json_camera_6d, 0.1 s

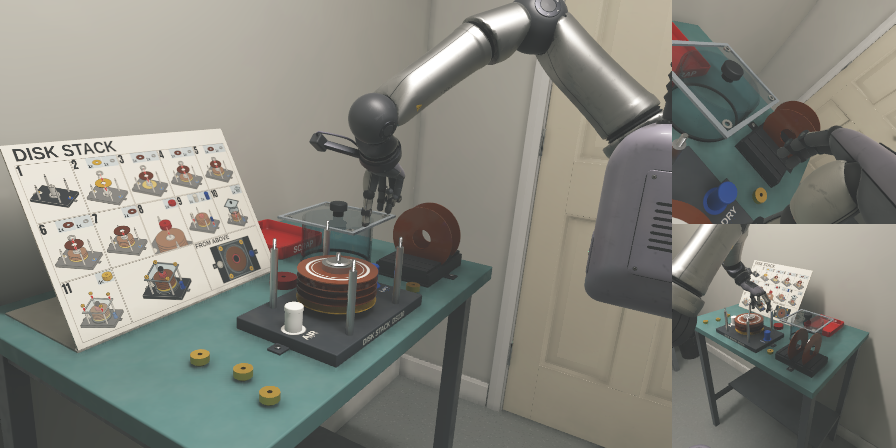R 67 -19 915, -11 91 39, 47 -30 83, 64, tips 12 1 105, 20 78 105, 5 77 105, -8 34 55. Base. Camera 388, 5 -96 -27
{"arm": {"position": [0.067, -0.019, 0.915], "rotation": [-0.875, -0.279, 0.395, 0.470, -0.301, 0.830], "gripper": 0.064, "thumb": [0.012, 0.001, 0.105], "index": [0.020, 0.078, 0.105], "middle": [0.005, 0.077, 0.105], "ring": [-0.008, 0.034, 0.055]}, "base": [0.000, 0.000, 0.000]}

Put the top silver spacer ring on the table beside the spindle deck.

{"arm": {"position": [0.022, 0.004, 0.872], "rotation": [-0.911, -0.184, 0.369, 0.406, -0.250, 0.879], "gripper": 0.064, "thumb": [0.012, 0.001, 0.105], "index": [0.020, 0.078, 0.105], "middle": [0.005, 0.077, 0.105], "ring": [-0.008, 0.034, 0.055]}, "base": [0.000, 0.000, 0.000]}
